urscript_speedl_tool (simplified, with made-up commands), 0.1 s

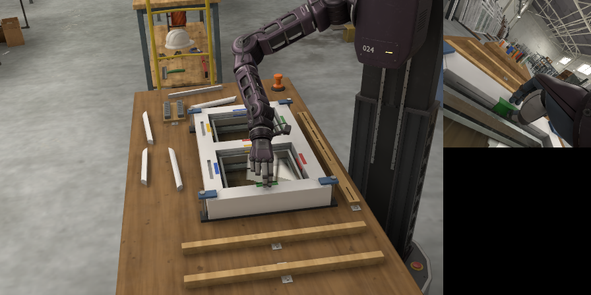R 82 752 1047, -3 93 -36, -2 -36 -93, 14, tips 11 21 105, 20 46 106, 5 51 105, -8 36 47, -18 35 43. Base. Camera 1675, -3 52 85, 100 5 0

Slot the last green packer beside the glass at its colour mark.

speedl(in_tool([-0.007, 0.003, 0.015, 0.02, 0.00, 0.01]), a=5)
rq_move(176)
set_thumb([0.001, -0.025, -0.002])
set_index([-0.006, 0.025, -0.003])
set_middle([0.000, 0.015, -0.001])
set_ring([0.000, -0.015, 0.008])
set_little([-0.004, 0.002, 0.012])
set_base([0.000, 0.000, 0.00])
